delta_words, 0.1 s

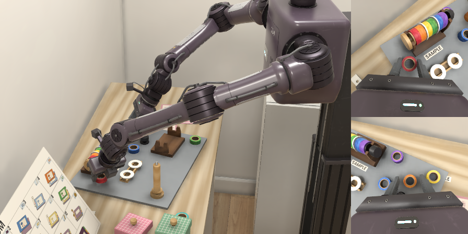R -159 1116 1822, -53 84 -11, -20 0 98, 55. L -235 1129 1551, -29 84 46, 84 0 54, 40. Base. Camera 1171, 0 50 86, 100 -1 0

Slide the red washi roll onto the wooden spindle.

R right 0 tipaway 0 L right 15 up 35 near 5 tipaway 0 close 3 B500500500
